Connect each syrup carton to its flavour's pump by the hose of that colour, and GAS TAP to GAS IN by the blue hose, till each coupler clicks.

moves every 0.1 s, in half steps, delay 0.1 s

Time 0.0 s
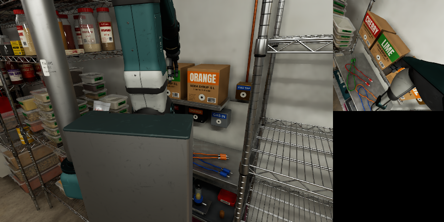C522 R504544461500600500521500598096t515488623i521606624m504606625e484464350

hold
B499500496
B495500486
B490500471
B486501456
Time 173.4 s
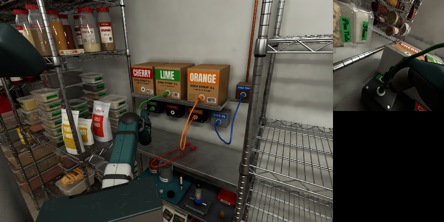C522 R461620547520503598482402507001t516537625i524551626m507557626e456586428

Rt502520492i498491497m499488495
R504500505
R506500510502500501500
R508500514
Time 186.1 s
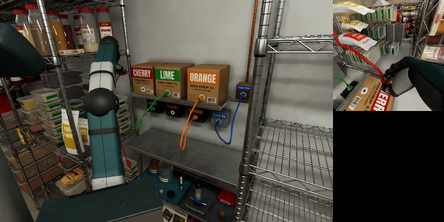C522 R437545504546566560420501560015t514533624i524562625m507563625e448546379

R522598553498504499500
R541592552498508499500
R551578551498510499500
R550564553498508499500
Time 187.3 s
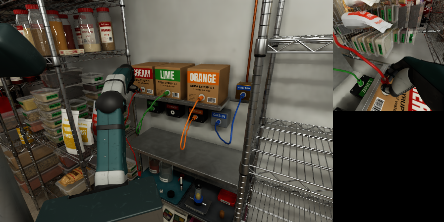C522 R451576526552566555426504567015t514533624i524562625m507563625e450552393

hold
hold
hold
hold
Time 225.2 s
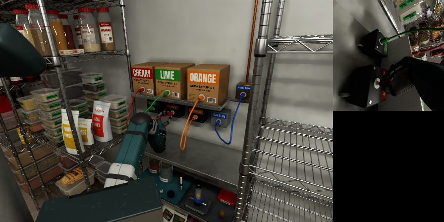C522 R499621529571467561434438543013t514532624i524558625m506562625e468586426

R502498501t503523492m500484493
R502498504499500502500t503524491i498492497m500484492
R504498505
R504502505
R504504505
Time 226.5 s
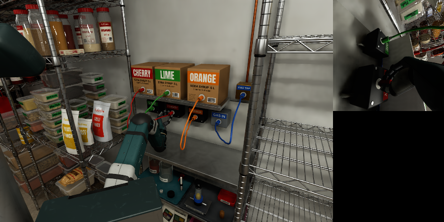C522 R500621531572467562435438543012t515532625i524557625m507562624e469586426

R509502512
R510502515
R510500518499500502500
R512500519
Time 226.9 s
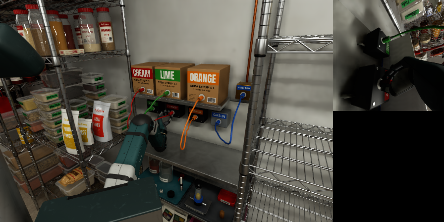C522 R500621532572467561435437542012t514532625i524556625m507561624e469588427

Rt506535484i497487494m498484494
hold
hold
hold
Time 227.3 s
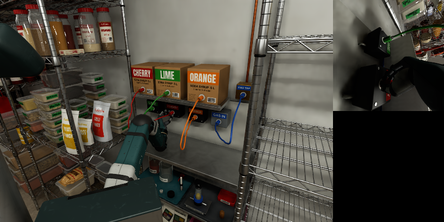C522 R501621533572467562435437543011t512532624i523555624m505562624e469589427

R500498500t505527490i498491496m500487495
R495500492t502509498i499497499m500495499
R495500492t500499500i500501500m500501500
Rt500497500i500503500m500503500
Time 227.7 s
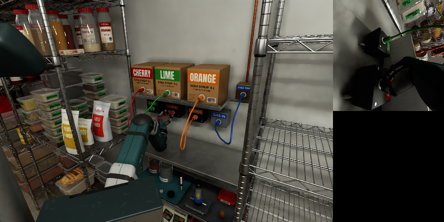C522 R501621533572467562435437543013t513531625i524555624m505563625e469588427

Rt499495499i500505500m500504499
R496500495499498502500t501491499i501514500m500510499
R473510491494494506500t502493499i500513500m501508500
R450520482488488509500t502497500i500509501m501502501
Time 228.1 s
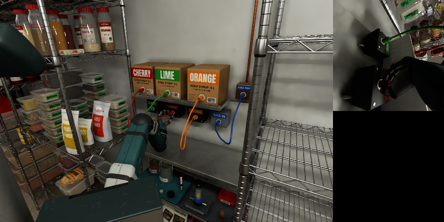C522 R498622531571470564435437542031t513523624i524567625m506572624e468586426

R447518471479486516500
R461508463473486519500
R471504459471488522500t501501500m500499500
R475508460469490521500t501494500i500506500m500506500
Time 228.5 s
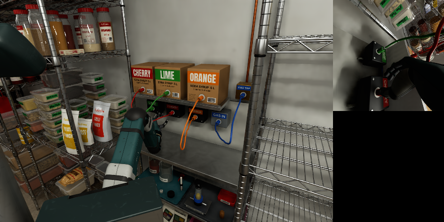C522 R489625525567490574439437547031t514523624i524570625m506570625e464574419

R476514458468490523500t501485500i500515500m500516500
R475518455468492523500
R473522456468492523500t500490500i500510500
R471526455468494523500
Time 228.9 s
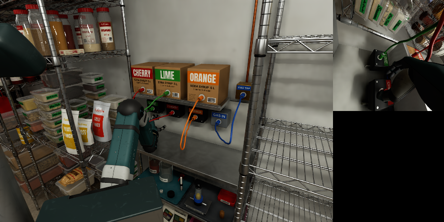C522 R484629517562514577444439556058t515511624i524583626m506584625e461565411

R473528456468494523500
R475530455470496524500
R483530455470498524500
R491532453470502527500
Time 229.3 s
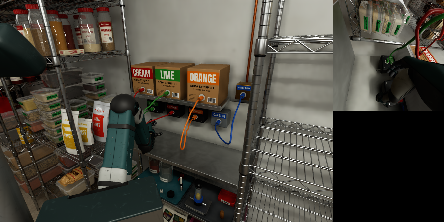C522 R478638507554543572453445569062t515508624i524586626m506586625e458555399

R500532449474504529500
R506532450475508530500
R510532452475510530500
R511530453474512529500
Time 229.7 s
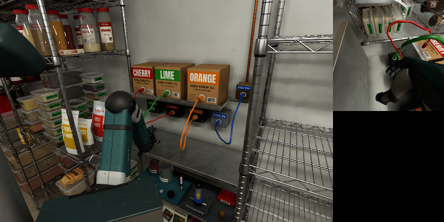C522 R478644498547563562465449579062t515508624i524586626m506586625e458552393

R511530453474512529500
R511528453476514528500
R511528453476516528500
R511528453476516528500
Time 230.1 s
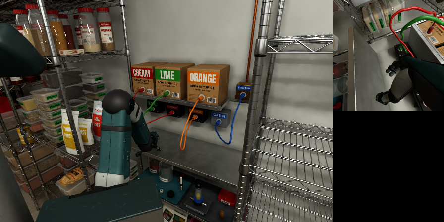C522 R480651487537581545482458589062t515508624i524586626m506586625e458549386

R512528456476518528500
R512528456478518526500
R512526456476518525500
R512524456476520525500
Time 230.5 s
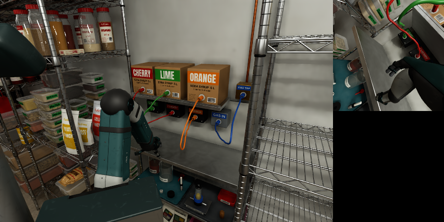C522 R482658476523594525503474596062t515508624i524586626m506586625e458547381

R511524458479522524500
R511524458479522524500
R511524458478522522500
R512524460479522520500
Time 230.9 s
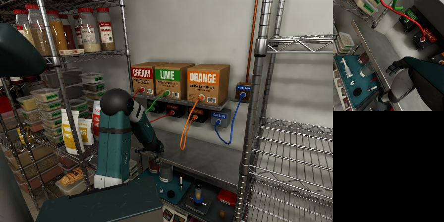C522 R483663467509599507521491597062t515508624i524586626m506586625e459547379

R511520465483520518500
R509516473485518514500
R505508484490510508500
R503504495
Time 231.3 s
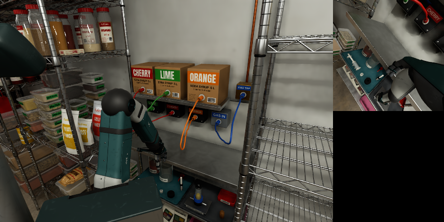C522 R484667461499600497533503594062t515508624i524586626m506586625e460547379

hold
hold
hold
hold
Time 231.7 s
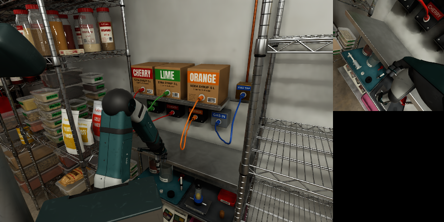C522 R484667461498600496533504594062t515508624i524586626m506586625e460547379

hold
hold
hold
hold
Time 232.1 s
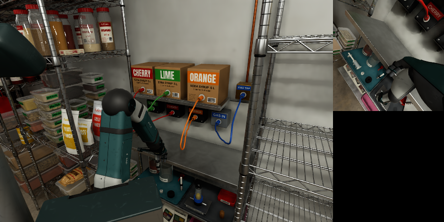C522 R484667461499600496533504594062t515508624i524586626m506586625e460547379

done
